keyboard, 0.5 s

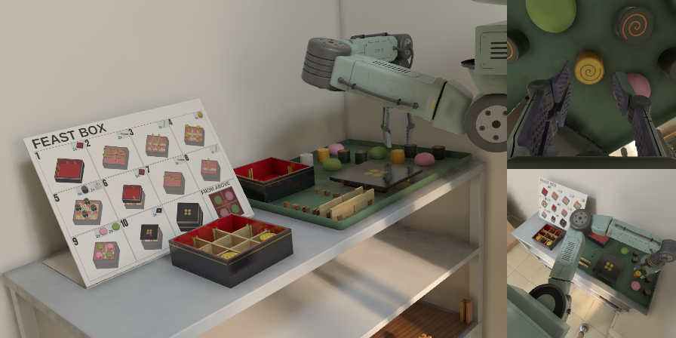R 360 383 1504, 0 100 -1, 100 0 -1, 45. Base. Camera 458, -3 28 96, 100 10 0

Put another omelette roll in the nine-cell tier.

> a1 f11 w6
